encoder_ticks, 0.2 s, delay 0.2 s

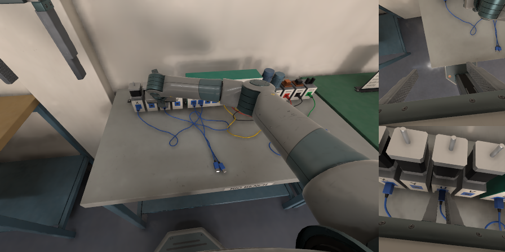R joints 77 8 -87 82 -135 81 77, 756 52 54, 54 0 -84, -1 -100 0, 17. L joints 141 48 -107 113 129 -98 62, 456 258 422, 0 0 -100, 0 -100 0, 128. Torso joints 728. Base. Camera 134 -7 590, 65 -8 -75, -12 -99 0
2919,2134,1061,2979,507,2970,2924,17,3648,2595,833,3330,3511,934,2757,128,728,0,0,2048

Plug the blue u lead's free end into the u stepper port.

2920,2134,1061,2981,507,2972,2926,27,3649,2595,833,3330,3511,934,2757,128,728,0,0,2048
